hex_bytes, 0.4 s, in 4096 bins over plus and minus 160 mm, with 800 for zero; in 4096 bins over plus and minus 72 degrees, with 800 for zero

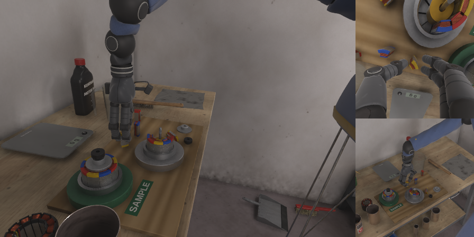R -143 331 578, 1 100 0, -2 0 -100, 33, tips 0 -28 176, 15 27 178, -15 26 178. Camera 399, 3 43 90, 100 -7 0

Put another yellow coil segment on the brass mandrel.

7FF800803800800800D7E80082C7FF8007C68048007CB800
